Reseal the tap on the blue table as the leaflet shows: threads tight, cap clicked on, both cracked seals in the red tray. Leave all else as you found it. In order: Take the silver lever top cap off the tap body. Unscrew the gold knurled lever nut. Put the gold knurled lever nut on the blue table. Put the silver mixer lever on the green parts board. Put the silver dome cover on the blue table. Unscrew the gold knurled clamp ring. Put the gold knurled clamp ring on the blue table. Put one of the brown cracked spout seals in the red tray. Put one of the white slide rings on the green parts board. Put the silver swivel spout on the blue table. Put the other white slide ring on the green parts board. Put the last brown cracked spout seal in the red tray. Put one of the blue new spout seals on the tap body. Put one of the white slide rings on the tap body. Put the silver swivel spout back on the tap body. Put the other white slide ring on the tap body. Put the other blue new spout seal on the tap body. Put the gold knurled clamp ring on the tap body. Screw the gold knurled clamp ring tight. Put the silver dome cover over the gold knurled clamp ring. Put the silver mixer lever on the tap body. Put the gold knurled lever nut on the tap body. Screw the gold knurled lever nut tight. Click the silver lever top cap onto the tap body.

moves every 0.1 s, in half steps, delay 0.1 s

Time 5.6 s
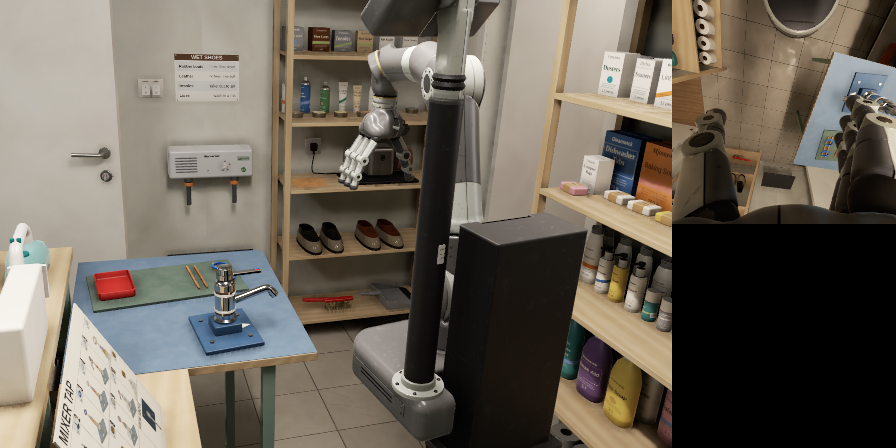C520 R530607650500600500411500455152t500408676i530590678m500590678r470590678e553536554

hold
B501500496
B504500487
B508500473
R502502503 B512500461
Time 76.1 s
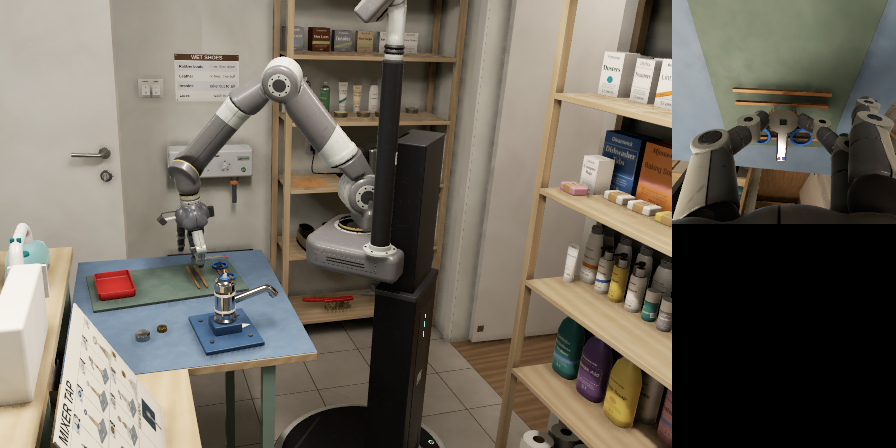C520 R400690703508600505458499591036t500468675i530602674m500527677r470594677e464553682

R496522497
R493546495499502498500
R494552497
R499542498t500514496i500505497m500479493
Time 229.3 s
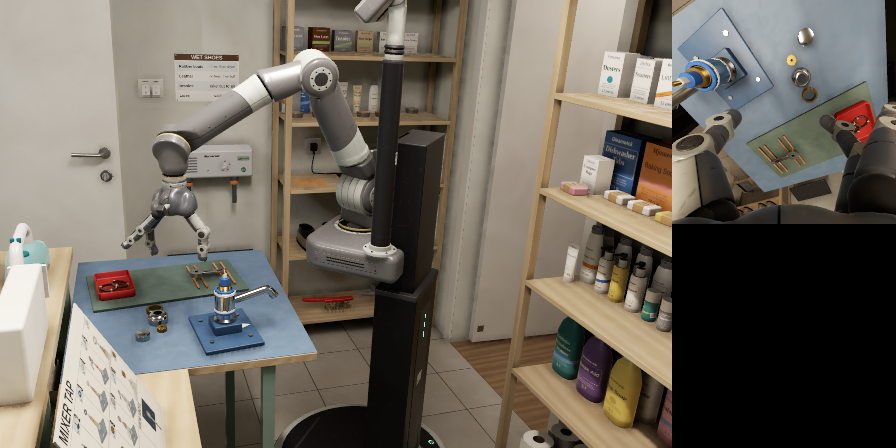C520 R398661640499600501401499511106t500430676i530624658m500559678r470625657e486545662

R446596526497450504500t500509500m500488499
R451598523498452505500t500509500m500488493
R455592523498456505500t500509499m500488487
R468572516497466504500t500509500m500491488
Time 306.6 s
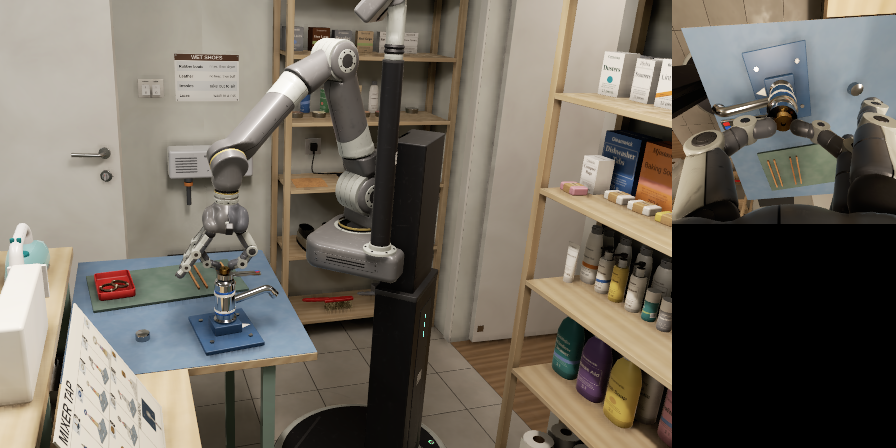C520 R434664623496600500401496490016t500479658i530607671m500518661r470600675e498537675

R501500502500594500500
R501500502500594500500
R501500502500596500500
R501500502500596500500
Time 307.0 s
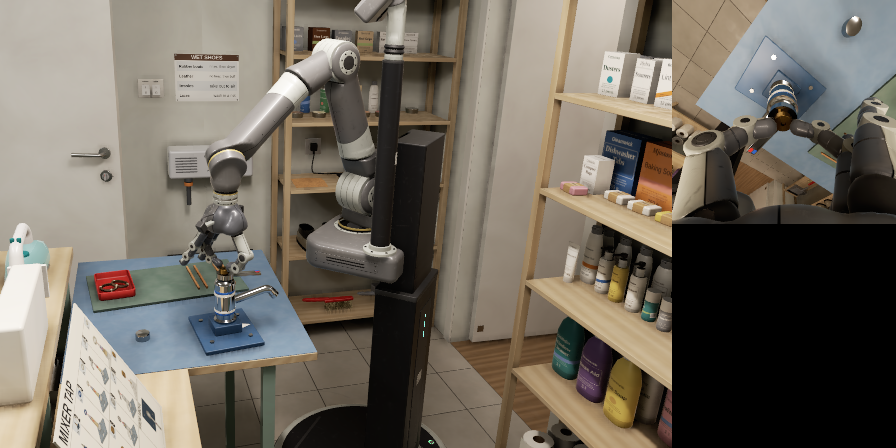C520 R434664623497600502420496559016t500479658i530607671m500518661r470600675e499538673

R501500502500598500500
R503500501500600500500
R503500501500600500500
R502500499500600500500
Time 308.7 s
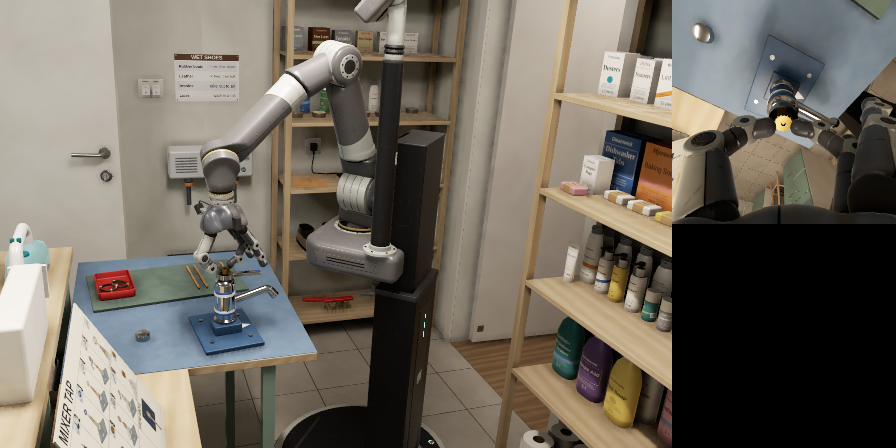C520 R434664623502600503566497575018t500477658i530607671m500519661r470600675e500539667

R501500502500400500500i500511492r500514491
R500498500500398500500i500512491r500519487
R500498500500398500500i500507495r500517488
R500500500500398500500i500505496r500512491
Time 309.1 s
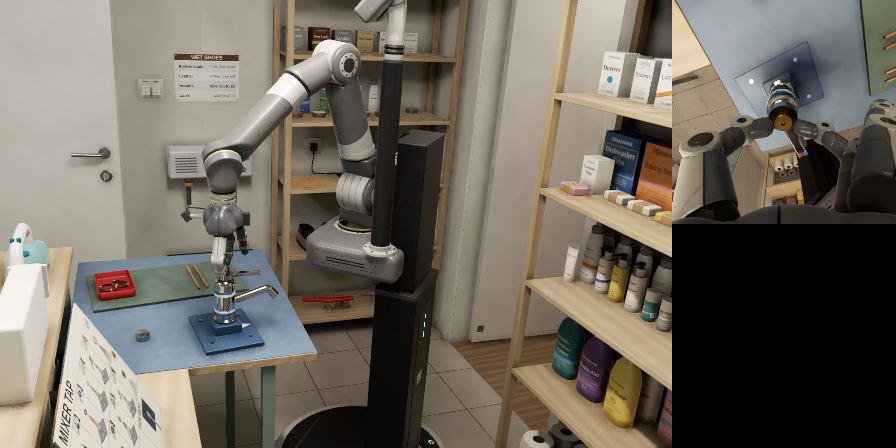C520 R434664623500600504496496600025t500475658i530616665m500523661r470614665e499539669

R500500500500400500500i500505496r500507494
R501500502500400500500i500506494
R501500502500402500500
R500500500500406500500i500504496r500503497
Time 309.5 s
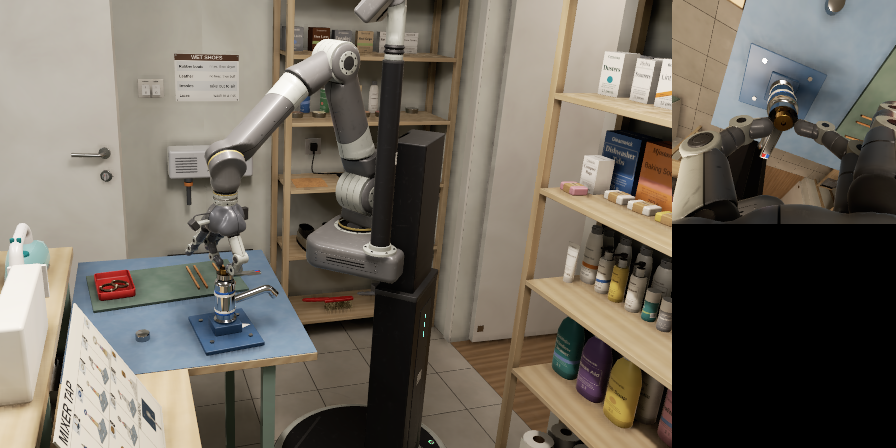C520 R434664623497600503426496567025t500474658i530621660m500523661r470622660e499538672

R500500500500408500500r500504496
R500500500500408500500i500505496
R500498500500408500500i500505496r500505496
R500500500499408498500
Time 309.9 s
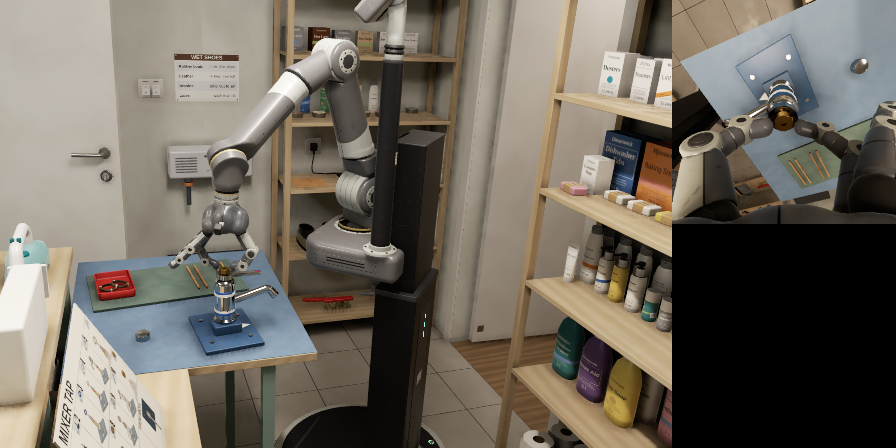C520 R434664623496600500400496500025t500474658i530622659m500523661r470621660e498538675

R500500500499410498500r500503497
R498500501500410500500e499500503
R501500502500408500500
R502500499500408500500
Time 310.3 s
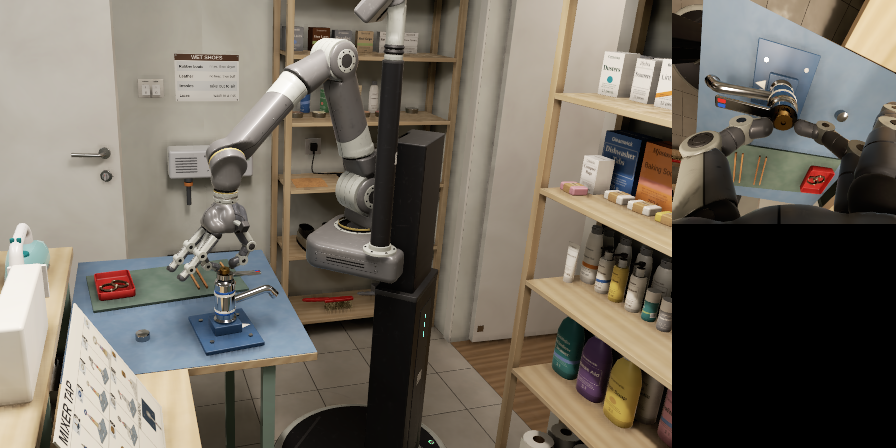C520 R434664623497600497424496435025t500474658i530624658m500523661r470625657e498538676

R498500501500410500500
R498500501500410500500
R500500500500410500500
R501500502500408500500
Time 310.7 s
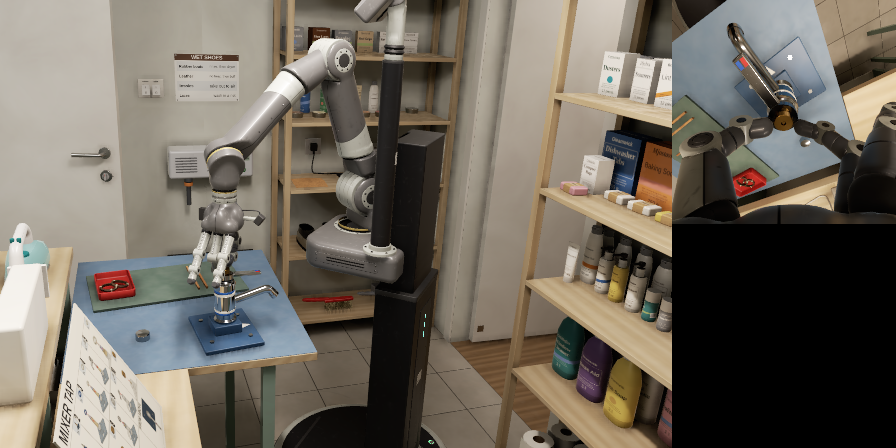C520 R434664623500600496486496401025t500474658i530624658m500523661r470625657e496538677

R501500502500406500500
R500498500500408500500
R499498498501408502500
R500500500500404500500
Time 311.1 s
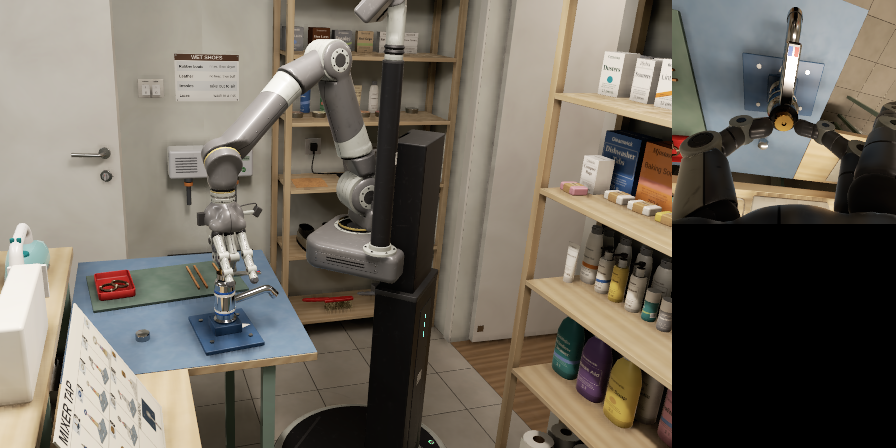C520 R434664623502600497555496417025t500474658i530624658m500523661r470625657e494538679

R500502500500402500500t500504500m500495499
R500500500500404500500t500505500
R502500499500406500500m500495500e495502498
R500500500500438500500t500504500m500495500
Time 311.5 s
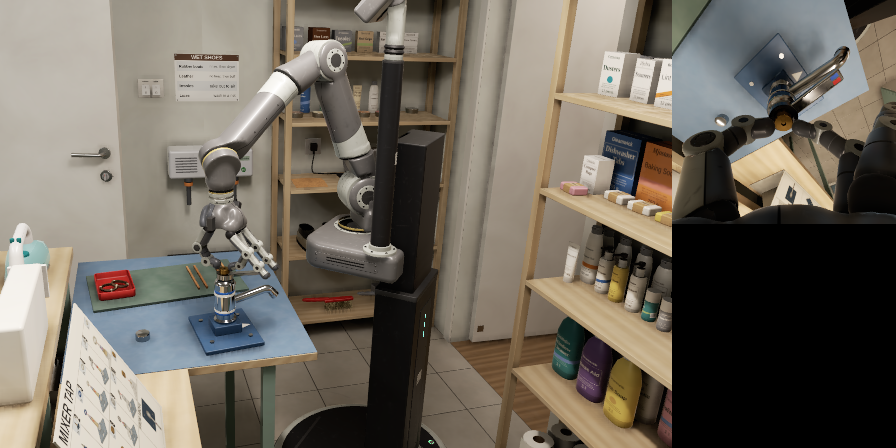C520 R434664623504600499597496478018t500478658i530623658m500519660r470625657e491539680

Rt500498500m500495500
R500500500500502500500t500499499i500501499m500498499
R500500500500508500500t500502498i500499501m500493496r500496504
R498500501500540500500t500506497i500495504m500489494r500493506
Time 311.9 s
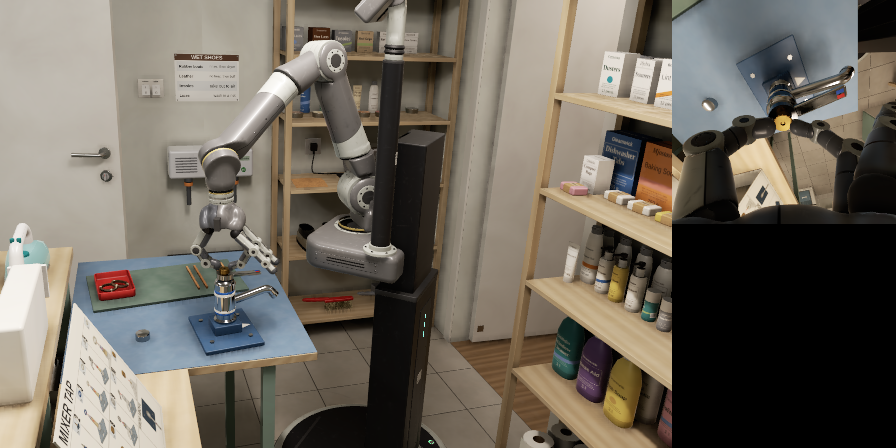C520 R434664623504600500600496494017t500478658i530623658m500517661r470625657e491539680

R498500501500580500500t500508496i500491507m500487492r500493506
R498500501500596500500t500509496i500491507m500486492r500492506
R498500501500598500500i500492506r500492506
R498500501500598500500i500492505m500485492r500492506
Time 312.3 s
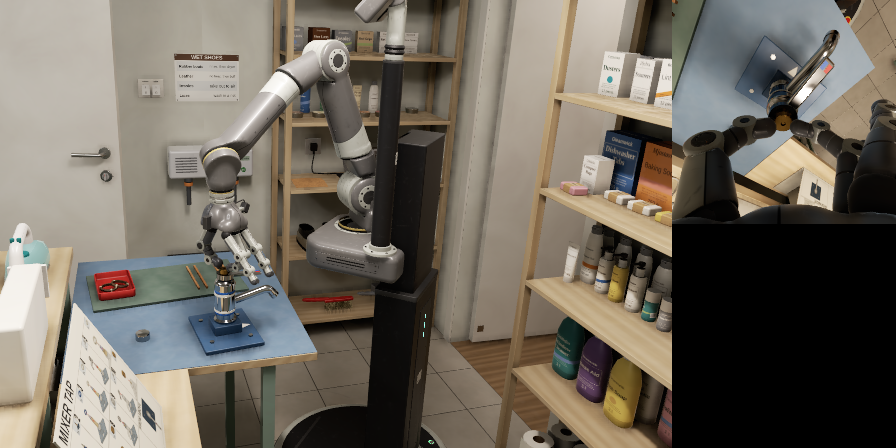C520 R434664623503600498579496439016t500478658i530615665m500518660r470616664e492539679

R500500500500596500500i500492505r500492505
R500500500500596500500i500492505r500492505
R498500501500594500500i500492505r500492505
R499500503500592500500i500493504r500492505
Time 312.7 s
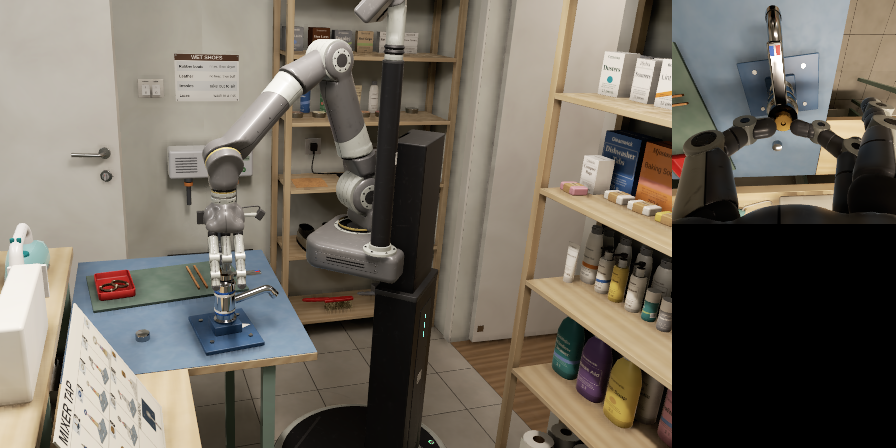C520 R434664622500600497516497401016t500478658i530605671m500518661r470607670e495538678

R499500503500592500500r500493504
R501500502500592500500
R501500502500592500500i500497501
R501500502500592500500r500498501
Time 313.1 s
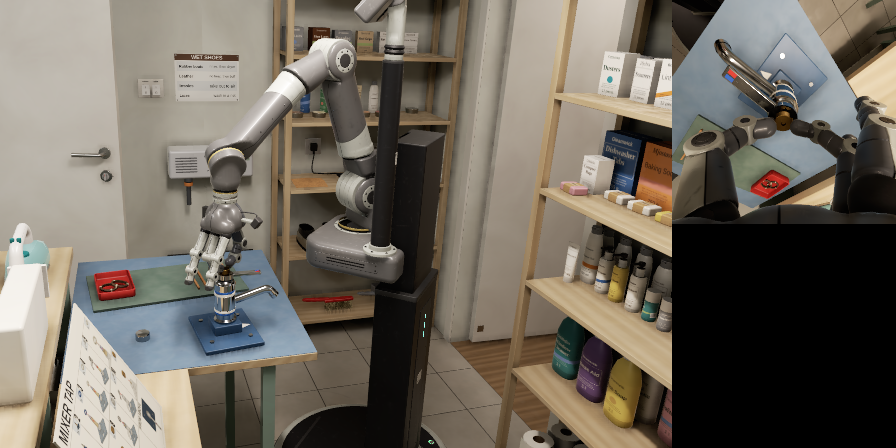C520 R434664623498600497447497415016t500479658i530600674m500518661r470599675e497538677

R501500502500592500500
R501500502498592501500i500497501r500498501
R501500502498592501500
R501500502500592500500
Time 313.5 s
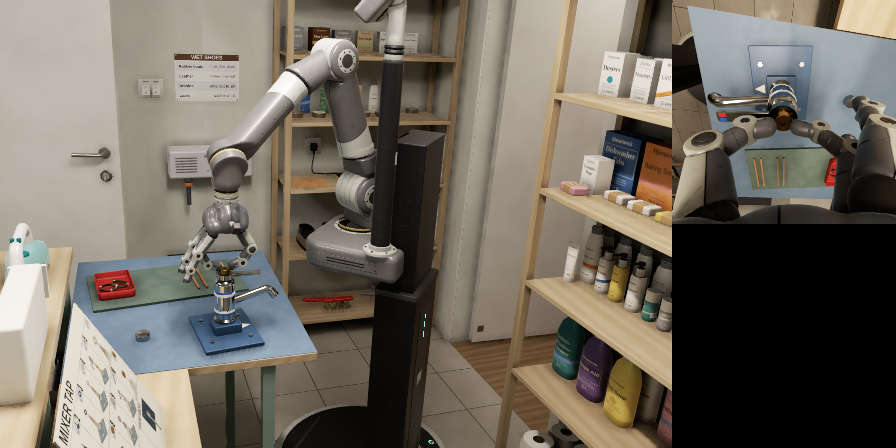C520 R434664623496600499404496472016t500479658i530596676m500518661r470598675e498538676

R501500502500592500500
R501500502500594500500e506500485
R501500502500596500500
R501500502500596500500
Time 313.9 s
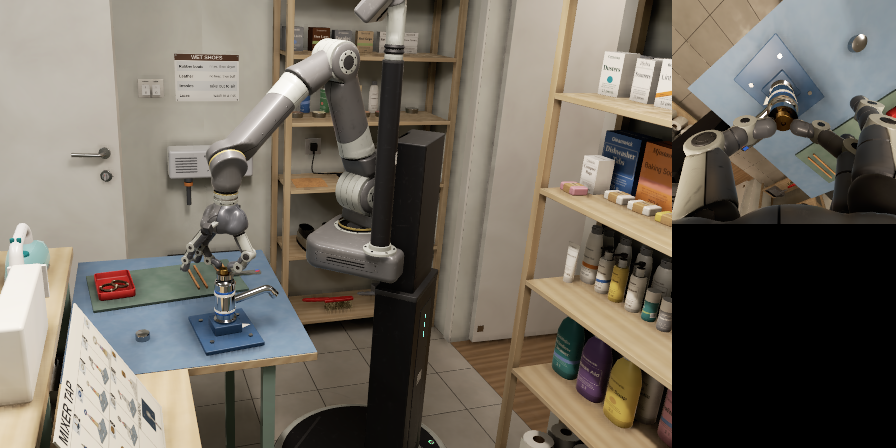C520 R434664623497600502410496543016t500479658i530595676m500518661r470597676e499538673

R501500502500596500500
R501500502500596500500
R501500502500600500500
R501500502500600500500
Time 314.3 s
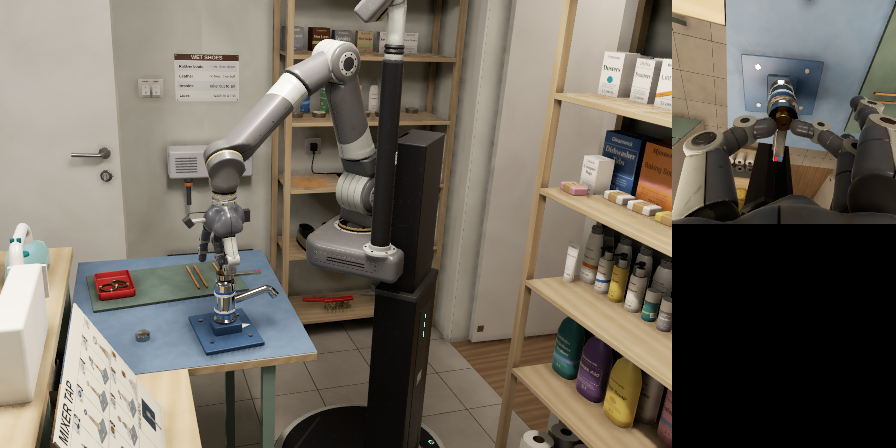C520 R434664623499600503465496593016t500478658i530595676m500518661r470597676e499538671

R502500499500600500500
R502500499500602500500
R500500500500602500500
R500500500500590500500
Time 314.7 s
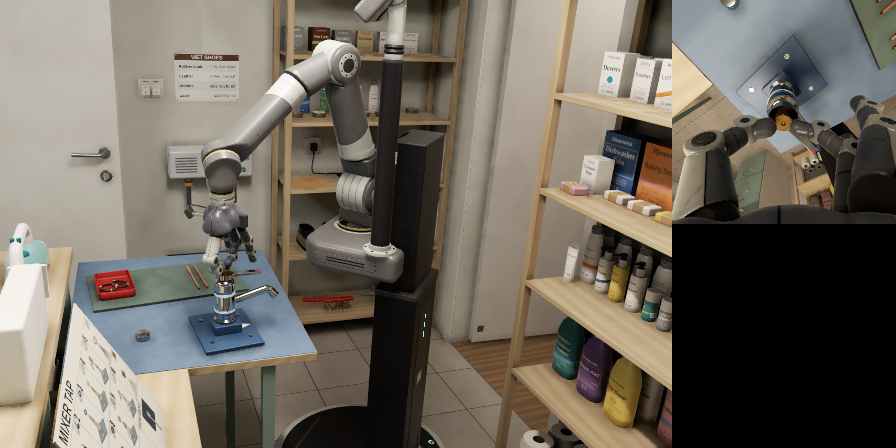C520 R434664623502600503542497591016t500478658i530595676m500518661r470597676e499539669

R500500500500552500500
hold
hold
Rt500508496m500486492r500499500
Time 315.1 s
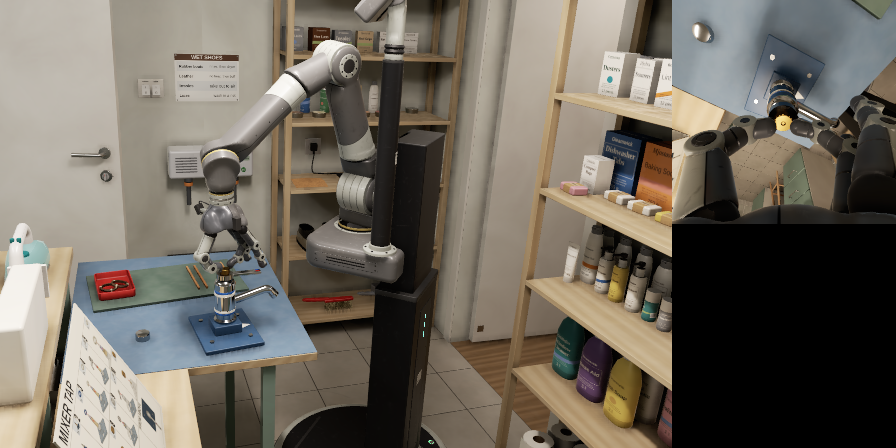C520 R434664623503600502569497572016t500478658i530595676m500518661r470597676e499539668

R500500500500502500500t500504498m500493497
R500500500500504500500t500499500m500500501r500501500
R500500500500504500500t500498500m500502500r500501500
R500500500500496500500t500497500m500503500
R500500500500458500500t500495500m500505500
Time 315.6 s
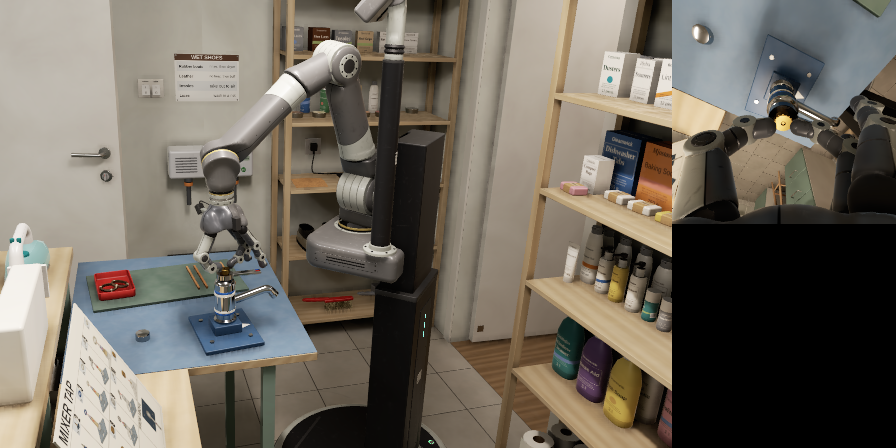C520 R434664623503600502571497570017t500478658i530595676m500518661r470598676e499539668

R500500500500418500500t500497500i500513493m500505499r500512493
R501500502500400500500i500517491m500503499r500519488e502498503
R501500502500396500500i500517490r500520487
R500500500500396500500i500516489r500514490
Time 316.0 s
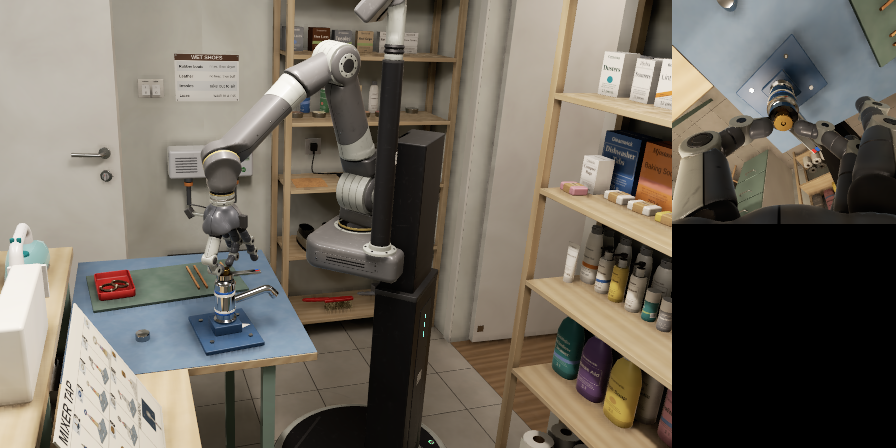C520 R434664623501600503526496597025t500474658i530604671m500523660r470607671e499539669

R498500501500398500500i500514490r500510492
R500500500500400500500t500501500
R501500502500402500500i500506495r500504496
R501500502500404500500
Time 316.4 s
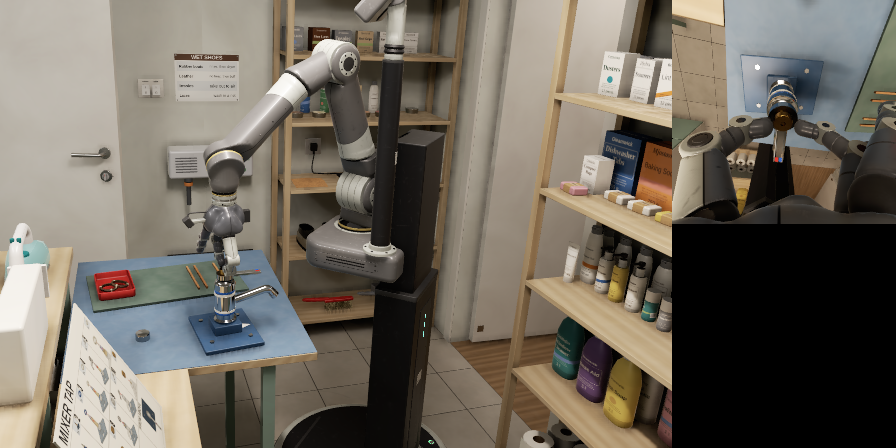C520 R434664623498600503448496585026t500474658i530622659m500523660r470622659e499538671

R500498500500406500500
R500498500500406500500
R500500500500408500500r500501499
R500500500500408500500
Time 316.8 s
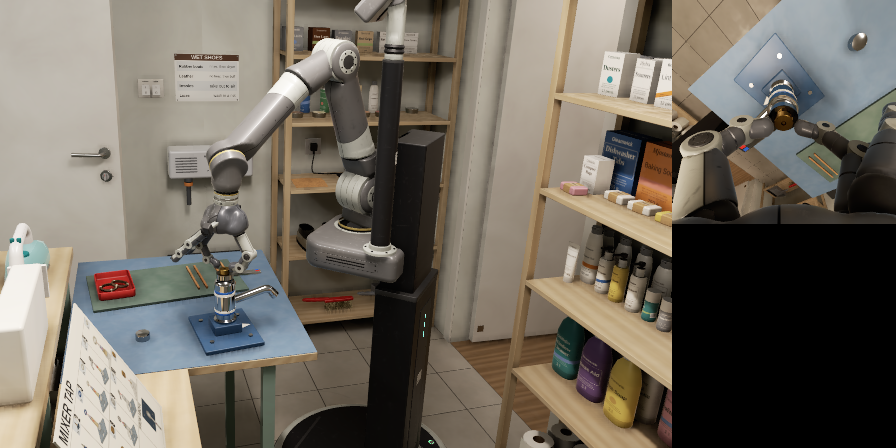C520 R434664623496600501404496527025t500475658i530624657m500523660r470624657e499538674

R500500500499408498500
R500500500499410498500
R498500501500410500500
R500500500500410500500
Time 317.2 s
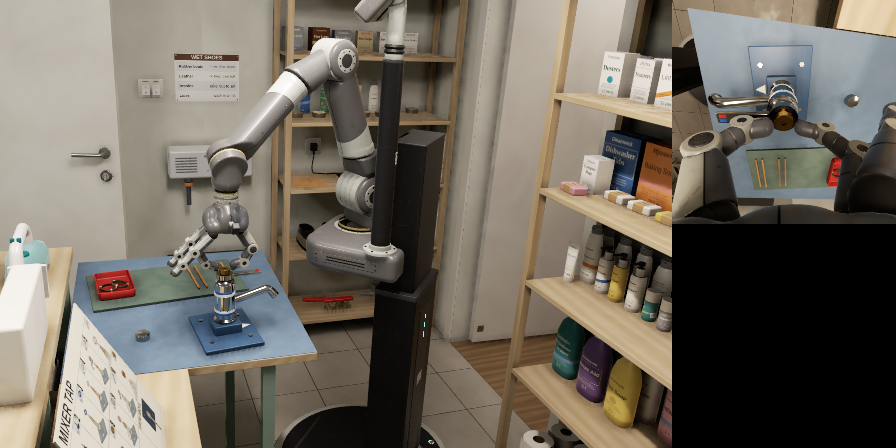C520 R434664623497600498410497457025t500475658i530624657m500523660r470625657e498537676

R500500500500408500500
R500500500500410500500
R500500500500410500500e498502501
R501500502500410500500
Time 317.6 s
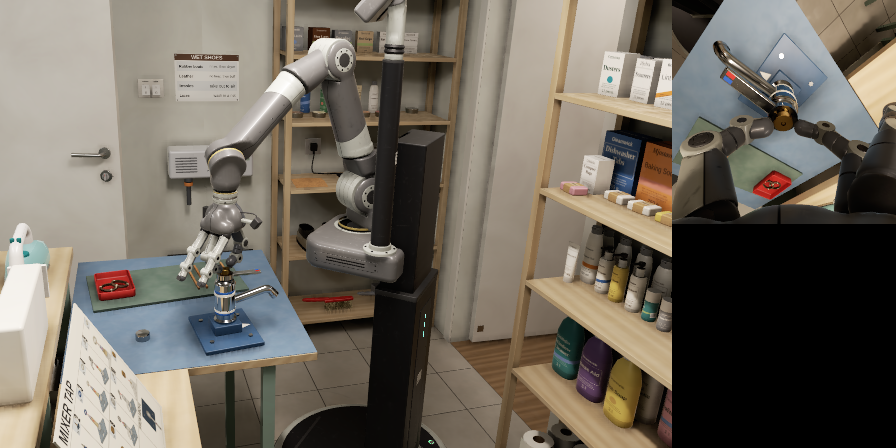C520 R434664623499600497460496408025t500475658i530624657m500523660r470625657e496538677

R502498499500408500500
R500498500500408500500
R498500501500408500500
R498500501500406500500
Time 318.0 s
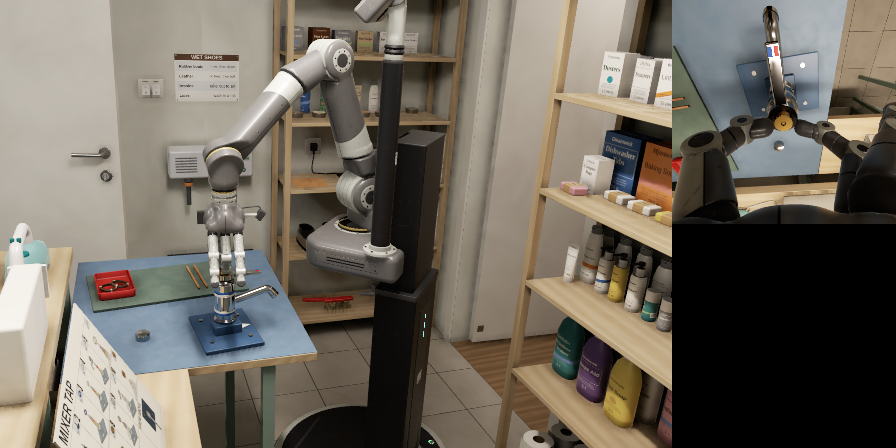C520 R434664623501600496531496405025t500475658i530624657m500523660r470625657e495538678

R500500500500404500500
R501500502500404500500t500504500m500496500
R501500502500404500500t500505500m500495500
R502500499500406500500m500495500
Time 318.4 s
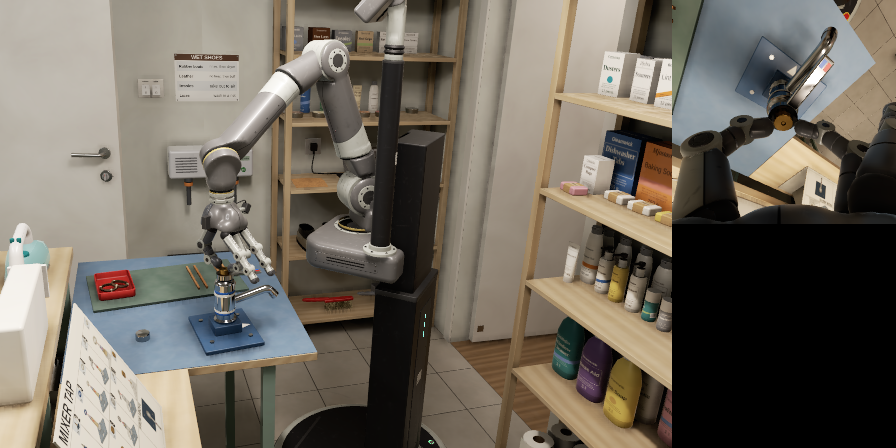C520 R434664623503600498587496451024t500475658i530624657m500523660r470625657e492539679

R500500500500438500500t500503500m500495500
Rt500498500m500495500
R502500499501502502500t500500499m500498499
R500500500501508502500t500504497i500495504m500491495r500496504
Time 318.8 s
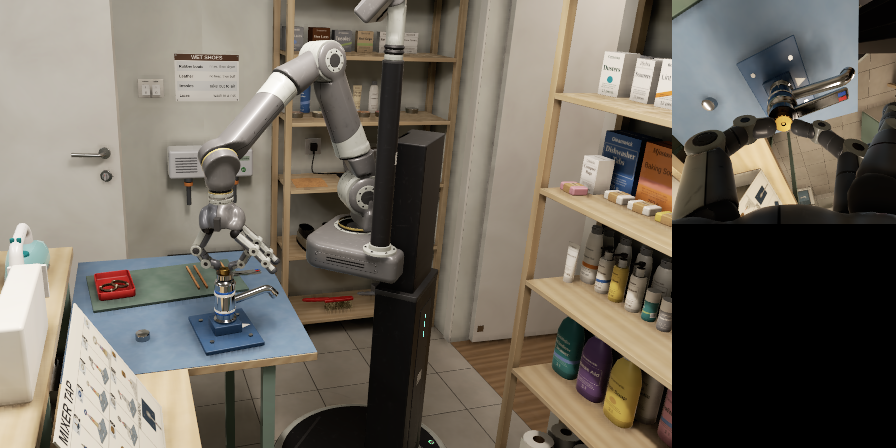C520 R434664623504600500600496496017t500478658i530624657m500518661r470625657e490539680

R497500499500538500500t500509495i500493506m500486491r500493506
R497500499500578500500t500511495i500493506m500483490r500493506
R497500499500596500500t500512494i500492506m500481489r500492506
R500500500500598500500i500492506r500492506
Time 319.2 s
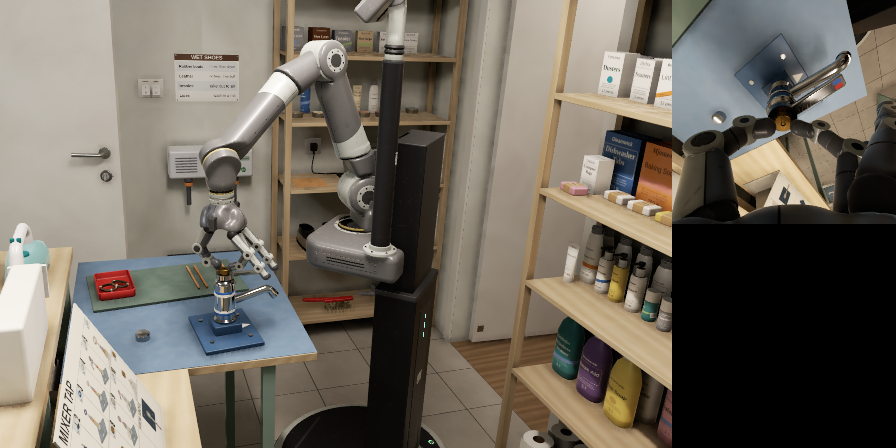C520 R434664623503600499594497465016t500478658i530619662m500518660r470619662e491539680

R498500501500596500500i500492506r500492506
R498500501500594500500i500492505r500492505
R498500501500594500500i500492505r500492505
R498500501500594500500i500492505r500492505
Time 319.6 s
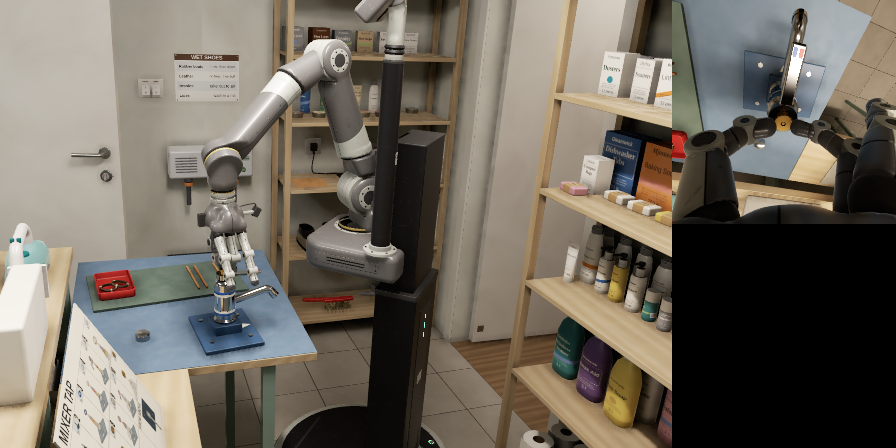C520 R434664623501600497545497411016t500478658i530610669m500518661r470610668e493538679

R498500501498592501500i500492505r500492505e515496489
R498500501498590501500r500492504
R499500503500590500500
R499500503500590500500
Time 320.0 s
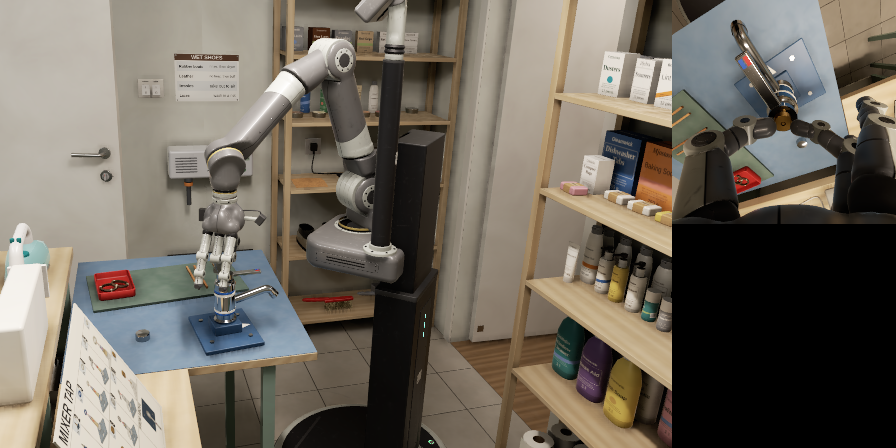C520 R434664622499600497474497403016t500478658i530600674m500518661r470601674e496538677

R499500503500590500500r500496501
R499500503500590500500
R499500503500590500500
R499500503500590500500
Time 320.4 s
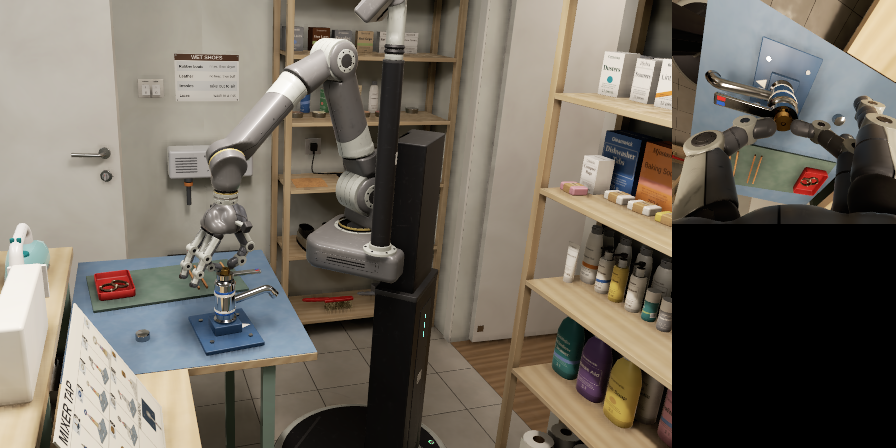C520 R434664622497600498418497443016t500478658i530599675m500518661r470595676e498538676

R501500502500592500500
R501500502500594500500
R501500502500594500500
R501500502500594500500
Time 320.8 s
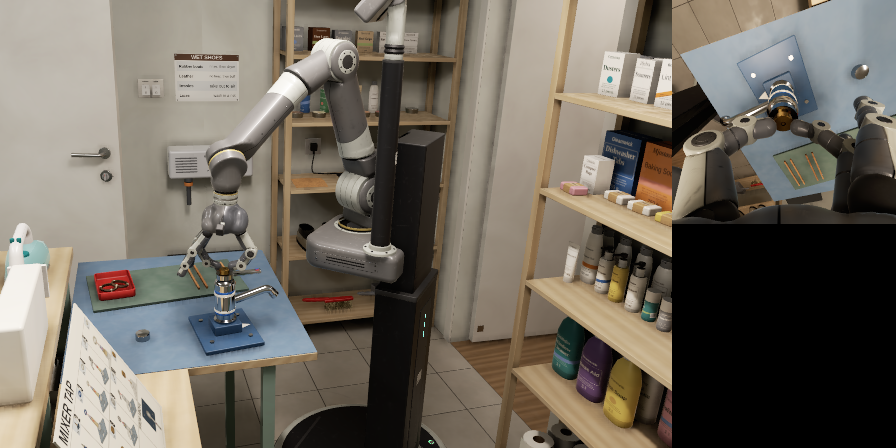C520 R434664623497600501401497512016t500478658i530599675m500518661r470594676e498538674

R501500502498592501500
R501500502498560501500
R501500502500522500500
hold
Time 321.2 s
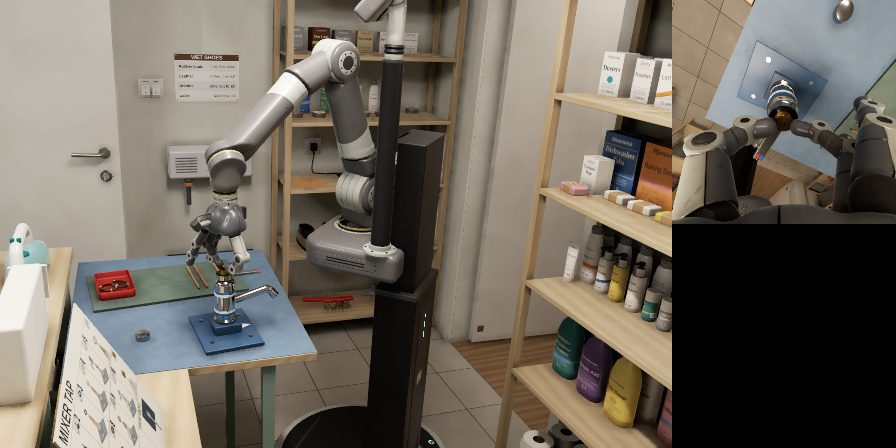C520 R434664623497600502427497568016t500478658i530599675m500518661r470594676e499538672

hold
R503500501500520500500
R503500501500544500500
R503500501500550500500
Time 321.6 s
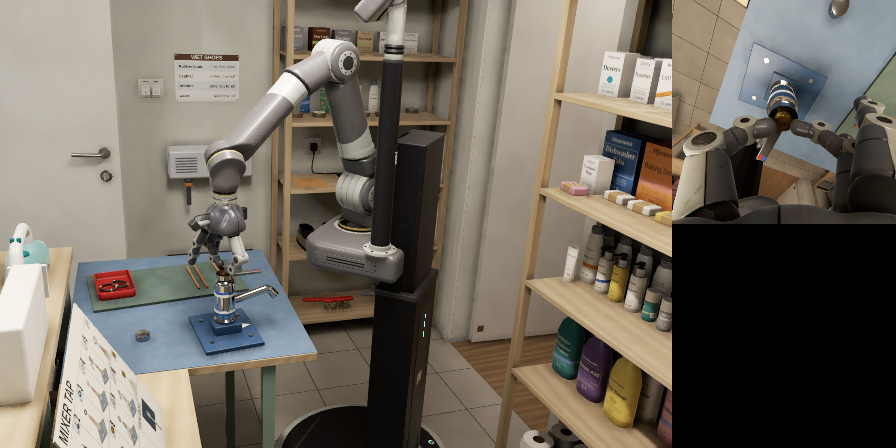C520 R434664623498600502433497574016t500478658i530599675m500518661r470594676e498538672

R503500501500550500500
R503500501500552500500
R503500501502552499500
R503500501502550499500
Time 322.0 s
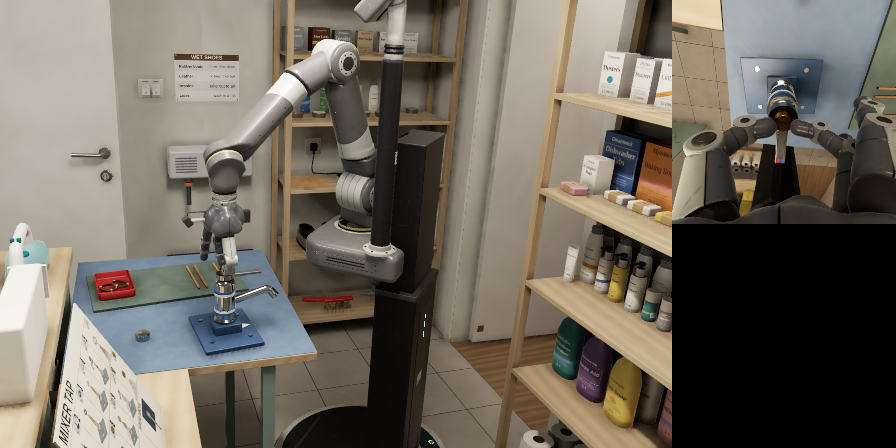C520 R434664623499600503466497594016t500478658i530599675m500518661r470594676e499538671

R500500500500548500500
R500500500500494500500
hold
hold
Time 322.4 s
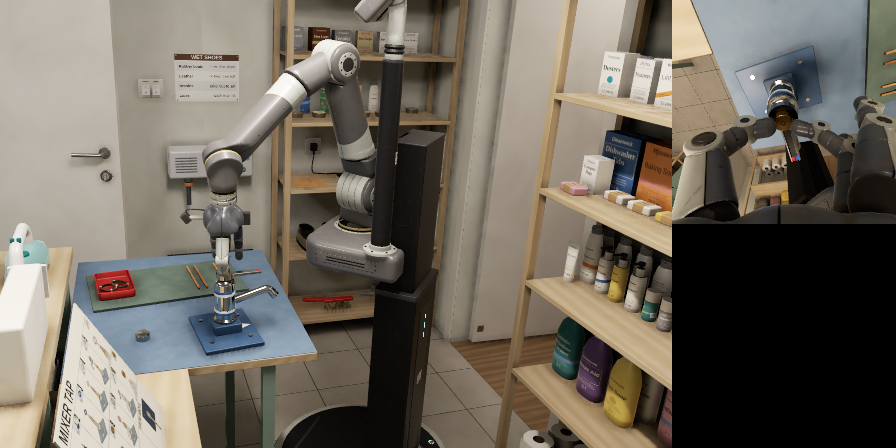C520 R434664623500600503486497599017t500478658i530599675m500518661r470594676e498538670

hold
hold
R500500500500520500500
R500500500500540500500
R500500500500546500500
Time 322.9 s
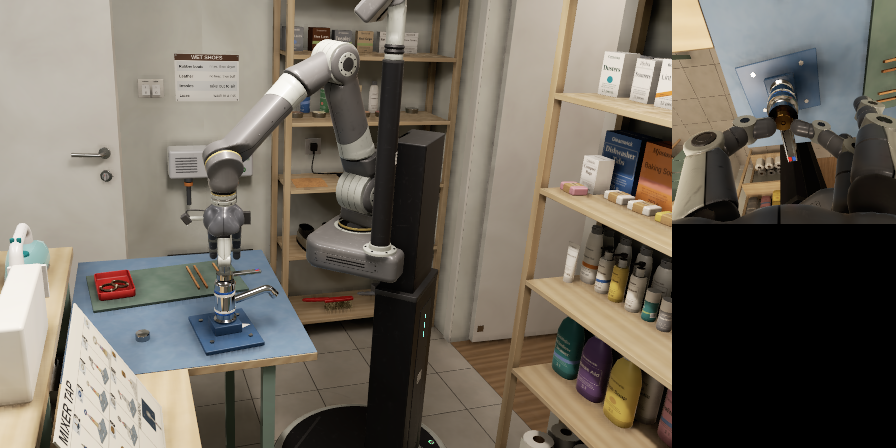C520 R434664623500600504489496599017t500478658i530599675m500518661r470594676e498539670

R500500500500548500500
R500500500500550500500
R499500498500550500500
R499500498500548500500
